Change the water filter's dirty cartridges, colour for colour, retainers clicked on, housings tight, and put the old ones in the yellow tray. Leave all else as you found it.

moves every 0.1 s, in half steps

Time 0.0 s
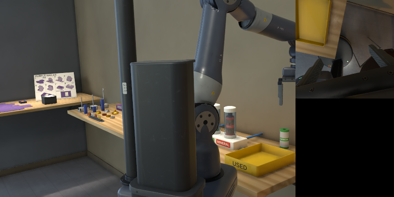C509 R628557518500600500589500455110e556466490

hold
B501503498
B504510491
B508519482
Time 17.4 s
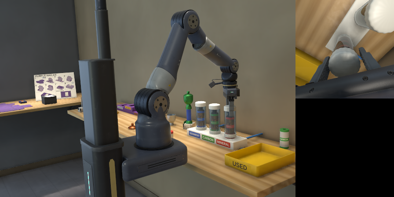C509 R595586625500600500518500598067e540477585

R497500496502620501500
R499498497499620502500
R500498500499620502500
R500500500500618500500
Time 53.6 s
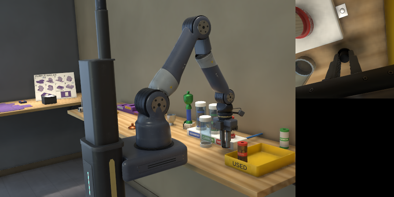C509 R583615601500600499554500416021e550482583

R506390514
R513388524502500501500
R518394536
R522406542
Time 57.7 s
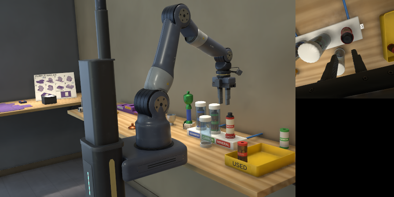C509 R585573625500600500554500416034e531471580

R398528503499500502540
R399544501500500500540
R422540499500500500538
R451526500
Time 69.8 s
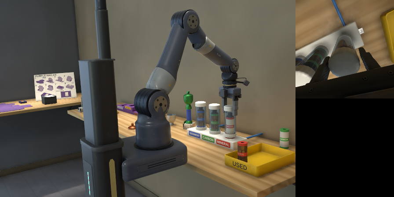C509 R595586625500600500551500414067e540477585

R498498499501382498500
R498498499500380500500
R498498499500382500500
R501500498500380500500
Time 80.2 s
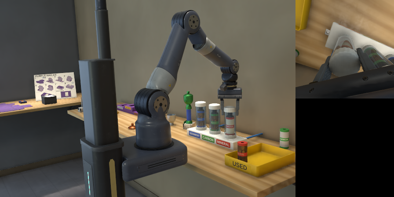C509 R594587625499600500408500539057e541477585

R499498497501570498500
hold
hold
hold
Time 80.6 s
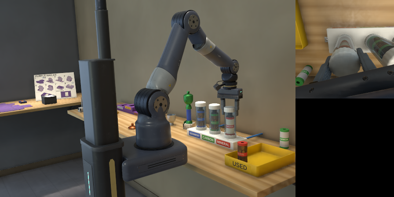C509 R594587625500600500424500565057e541477585

R498498499500500500510
R498498499500492500500
R498498499501454498500
R501500498501416498500
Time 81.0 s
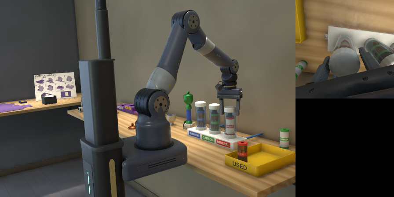C509 R594587625500600500411500546067e541477585

R501500498500398500500
R501498498500394500500
R498498499501394498500
R498498499501392498500
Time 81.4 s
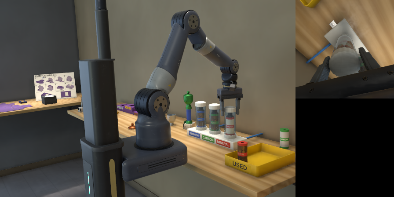C509 R594587625500600500405500469067e541477585

R499498497498392499500
R501498498498394499500
R500500500500394500500
R498500499500402500486
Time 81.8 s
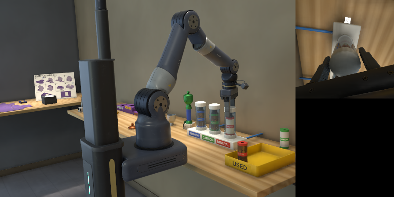C509 R595587625500600500455500410066e541477585

R499500497500438500500
hold
hold
R499498497500508500500
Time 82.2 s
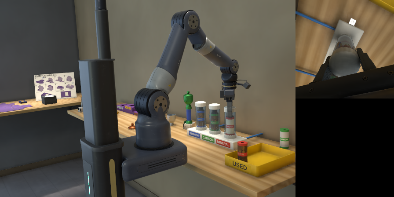C509 R594587625500600500471500404057e541477585

R499498497500542500494
R501498498500578500500
R499498497502594501500
R499498497502596501500
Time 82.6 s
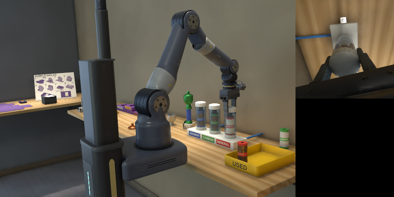C509 R594587625500600500430500429057e541477585

R499500497500596500500
R499500497500598500500
R499500497502598501500
R499500497502592501500
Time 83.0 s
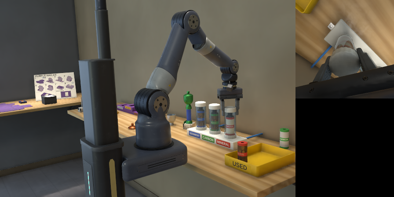C509 R595587625500600500400500494057e541477585

R499498497500570500500
R499498497500548500500
R499498497500530500500
R499498497500518500500
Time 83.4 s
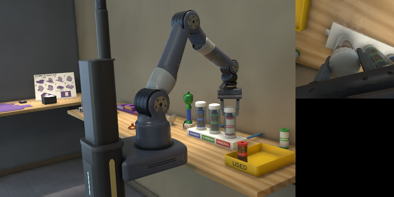C509 R595587625500600500405500530057e541477585

hold
hold
R500498500502508501515
hold
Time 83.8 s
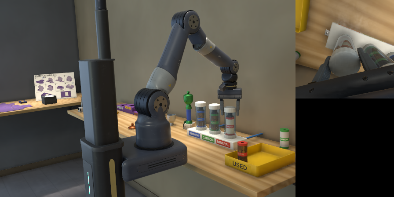C509 R595587625500600500406500533060e541477585

hold
R499496497
R499482497
R498464499
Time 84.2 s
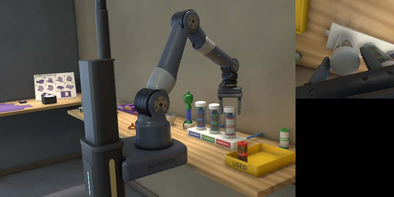C509 R595585625500600500407500536072e540477585

R497438501
R492422507500502500500
R478434531500506500500
R460464558500510500500
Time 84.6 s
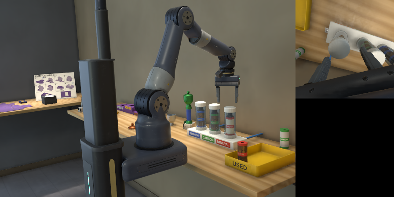C509 R592572628500600500407500538072e534473582

R449490580500512500500
R445504584500512500500
R456510565500508500500
R473506540500504500500
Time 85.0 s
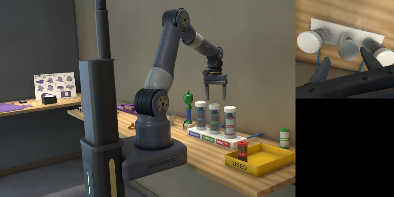C509 R581572645501600500411501545072e531474589

R487502518
hold
hold
hold
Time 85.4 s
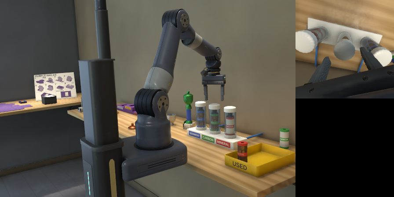C509 R580572647500600500411500546072e531475590

hold
R501512498
R501528498
R499550497
R499560497
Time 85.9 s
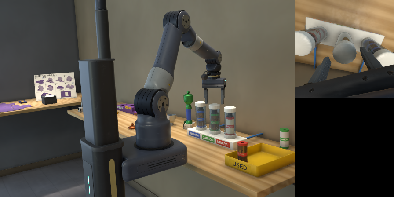C509 R580578647500600500411500545072e533476592

R499554497
R499536497
R499518497
R499504497502500501460
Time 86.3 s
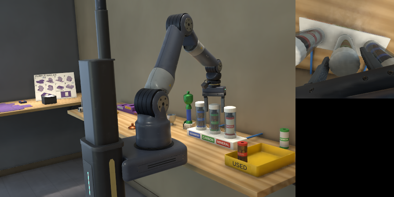C509 R580587647500600500411500545072e536479595

R499498497502500501460
R499498497500500500460
R499498497500500500460
R498498499500500500490
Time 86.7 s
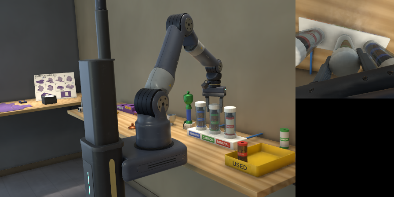C509 R580587647500600500411500545056e536479595

R498498499500502500490
R499498497500502500490
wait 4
R498498499500452500500
R498498499500402500500
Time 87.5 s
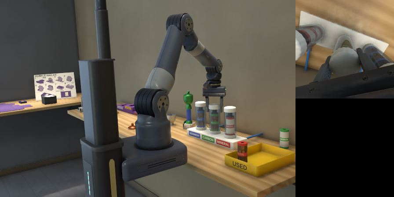C509 R580587647500600500406500534056e536479595

R498498499501380498500
R499496497501380498500
R500496500501382498500
R498496499501380498500
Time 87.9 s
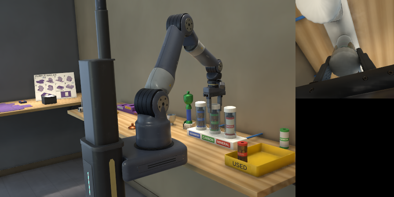C509 R580587647499600500421499438056e536479595

R498496499501380498500
R498496499501382498500
R498496499503380499500
R498496499503380499500
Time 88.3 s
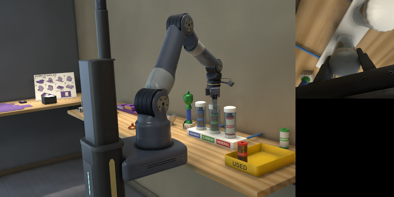C509 R580587647499600499499499400056e536479595

R498496499503382499500
R498496499503382499500
R498496499503380499500
R498496499503382499500
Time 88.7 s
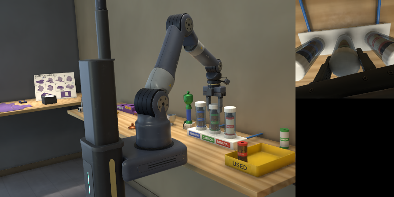C509 R580586647500600499570499428056e536479595

R498494499503382499500
R498494499502382501500
R498494499502380501500
R499494497502382501500
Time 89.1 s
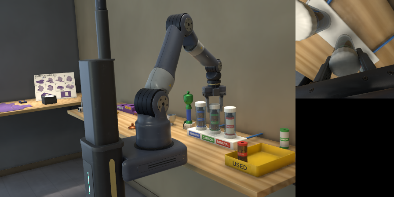C509 R580586647500600499598500521056e535479595

R499494497502380501500
R498494499502382501500
R498494499502382501500
R499494497502384501500
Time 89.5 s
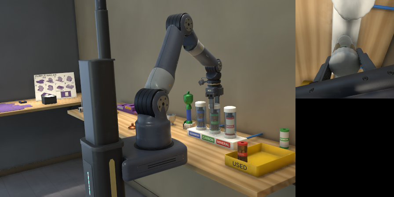C509 R580586647500600500546500589056e535479595

R499494497500382500500
R499494497500380500500
R499494497500380500500
R498492499500388500500
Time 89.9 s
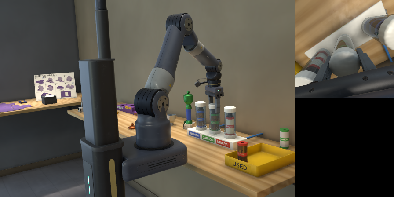C509 R580586647500600500460500592056e535479595

R498494499500430500500
R499494497500474500500
hold
hold
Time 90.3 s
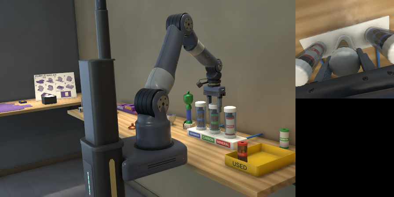C509 R580586647500600500442500581056e535479595

R499496497500502500511
R498500499500510500500
R498500499500550500500
R499502497500594500500
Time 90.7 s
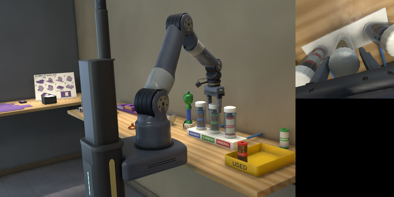C509 R580586647500600500456500590067e535479595

R500500496500614500500
R499500497499620502500
R499498497501618503500
R499498497502620501500
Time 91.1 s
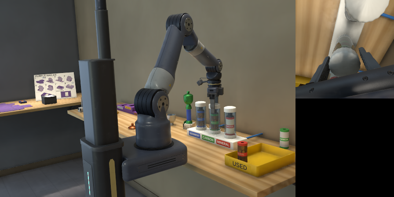C509 R580586647500600500550500586067e536479595

R499498497500620500500
R500500500500618500500
R500500500500618500500
R499498497499620502500
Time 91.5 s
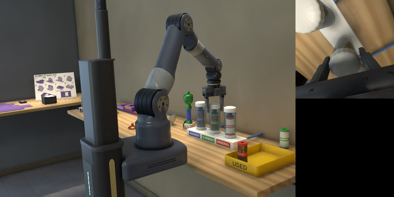C509 R580586647500600500599500514067e535479595

R499498497499620502500
R499498497500618500500
R499500497502618501500
R499498497502618501500
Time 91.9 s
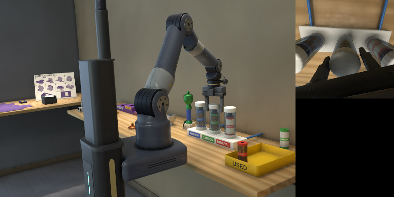C509 R580586647500600500573500432067e535479595

R501498498500618500500
R498498499500618500500
R498500499501618503500
R499498497501620503500
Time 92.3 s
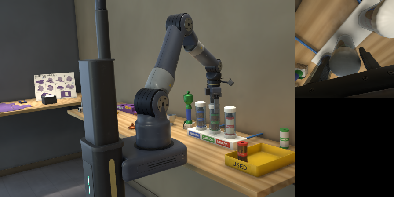C509 R580586647500600500505500400067e535479595

R501498498500620500500
R499498497500618500500
R499498497500618500500
R499498497500620500500
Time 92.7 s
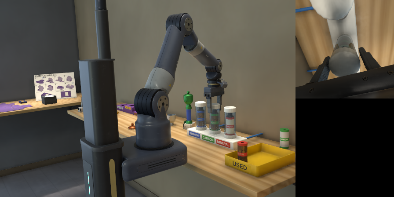C509 R580586647500600500418500443067e535479595

R501500498500620500500
R501500498502618501500
R499498497502620501500
R499498497500610500460
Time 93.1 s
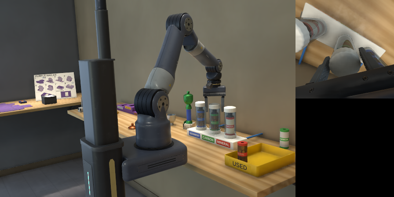C509 R580586647500600500404500527067e535479595

R498498499500568500460
R498498499500526500460
R499498497500504500460
R499498497500490500490
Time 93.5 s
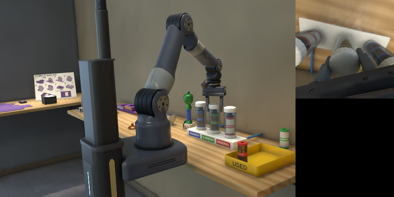C509 R580586647500600500411500546056e535479595

R499498497500448500490
R499498497500406500490
R499498497500386500500
R499498497500382500500
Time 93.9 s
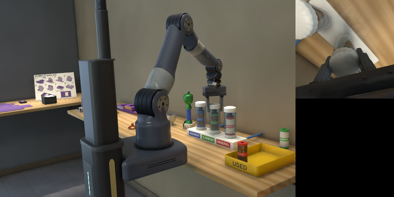C509 R580586647500600500401500489056e535479595

R499498497500382500500
R499496497501382498500
R499496497501382498500
R499496497501380498500
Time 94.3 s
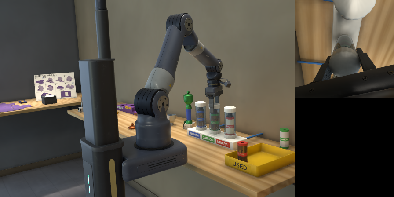C509 R580586647499600500455500411056e536479595

R499496497501380498500
R501496498501380498500
R500496500501382498500
R500496500503384499500
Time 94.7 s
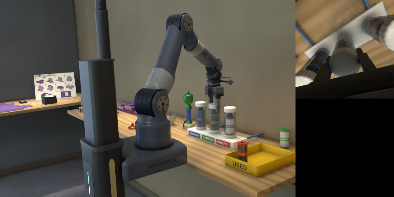C509 R580586647499600499542500409056e536479595

R500496500503380499500
R498496499503380499500
R498496499503380499500
R498494499503380499500
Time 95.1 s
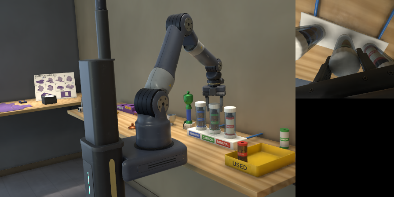C509 R580586647500600499593500464056e535479595

R498494499502380501500
R498494499502382501500
R498494499502382501500
R498494499500382500500
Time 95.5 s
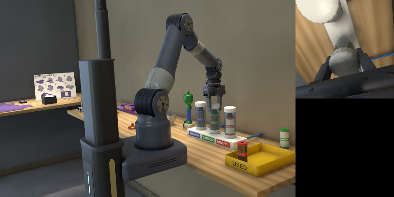C509 R580586647500600500580500560056e535479595

R498494499500380500500
R499494497500382500500
R499494497501382498500
R498494499501382498500
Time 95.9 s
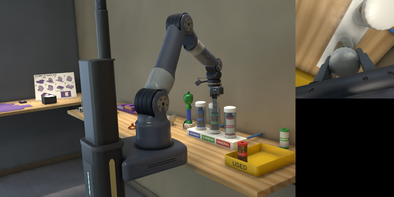C509 R580586647500600500502500600056e535478595

R498494499501382498500
R498494499501390498500
R498494499500432500500
R499494497502474501500
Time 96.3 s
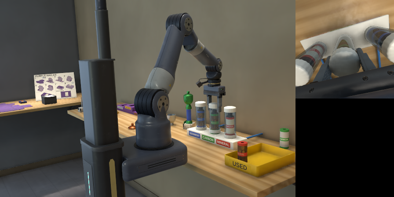C509 R580586647500600500443500582056e535478595

hold
hold
R498496499502502501511
R498498499502510501500
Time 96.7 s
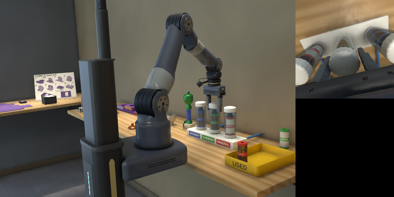C509 R580585647500600500442500582062e535478595

R499502497500550500500
R500502496500594500500
R499500497500614500500
R499500497500618500500
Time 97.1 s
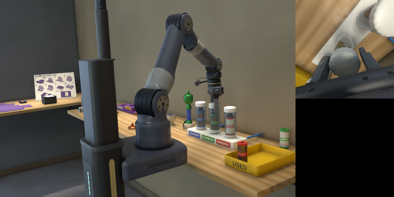C509 R580586647500600500508500600067e535478595

R498500499500618500500
R499498497502618501500
R499498497502618501500
R499498497499618502500
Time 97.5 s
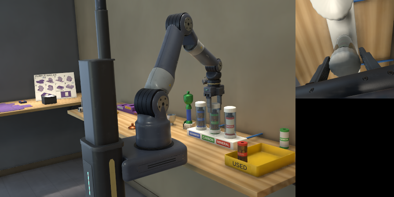C509 R580586647500600500583500556067e535478595

R500498500499620502500
R501498498500620500500
R499500497500618500500
R499500497502616501500
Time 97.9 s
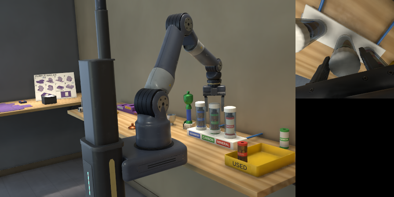C509 R580586647500600500596500471067e535478595

R498498499502618501500
R499498497500620500500
R499498497499618502500
R501498498501620503500
